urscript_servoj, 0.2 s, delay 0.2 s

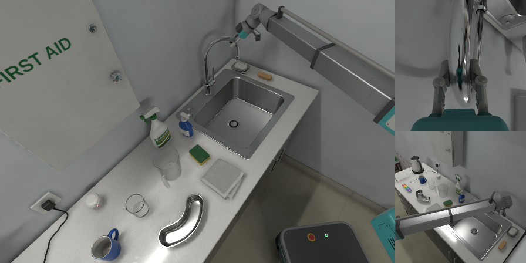R joints -18 261 265 36 -71 -79, 1033 439 1215, 14 63 -77, -99 4 -14, 22. Torso joints 865. Camera 2 668 1864, 60 2 -80, -10 -99 -10
servoj([-0.3201, 0.261, 0.265, 0.6258, -1.2355, -1.3703])
rq_move(175)
set_torso([0.865])

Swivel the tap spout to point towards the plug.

servoj([-0.3553, 0.228, 0.232, 0.5105, -1.0691, -1.0922])
rq_move(193)
